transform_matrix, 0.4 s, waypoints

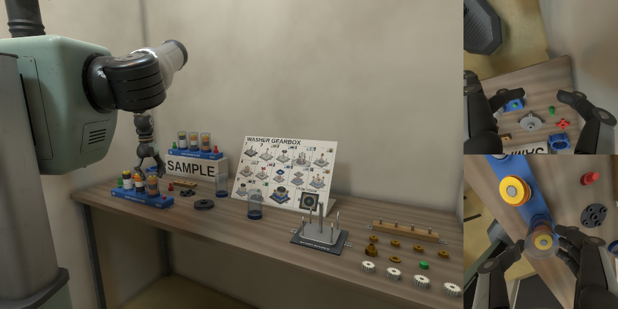R 548 9 952, 2 -3 -100, 73 -69 3, 51, tips 0 -34 145, 23 31 147, 0 35 147, -23 32 147. L 580 403 987, -1 0 -100, 67 74 0, 48, tips 0 34 129, 23 -101 131, 0 -32 131, -23 -100 131. Base. Camera -493 -546 1291, 96 18 -22, 18 -98 -3
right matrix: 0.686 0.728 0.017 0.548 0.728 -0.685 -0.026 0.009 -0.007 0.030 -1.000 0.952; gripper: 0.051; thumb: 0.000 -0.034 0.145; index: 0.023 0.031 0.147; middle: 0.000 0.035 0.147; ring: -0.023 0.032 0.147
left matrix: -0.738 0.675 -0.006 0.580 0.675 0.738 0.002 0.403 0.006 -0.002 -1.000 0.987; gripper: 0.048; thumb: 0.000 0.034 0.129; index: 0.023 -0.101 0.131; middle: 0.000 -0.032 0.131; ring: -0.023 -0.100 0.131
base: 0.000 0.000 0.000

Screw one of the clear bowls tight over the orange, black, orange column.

right matrix: 1.000 0.006 0.002 0.548 0.006 -1.000 -0.027 0.009 0.002 0.027 -1.000 0.951; gripper: 0.033; thumb: 0.000 -0.004 0.134; index: 0.023 0.014 0.142; middle: 0.000 0.014 0.142; ring: -0.023 0.016 0.144
left matrix: -0.738 0.675 -0.006 0.580 0.675 0.738 0.003 0.404 0.007 -0.001 -1.000 0.987; index: 0.023 -0.103 0.129; ring: -0.023 -0.103 0.129
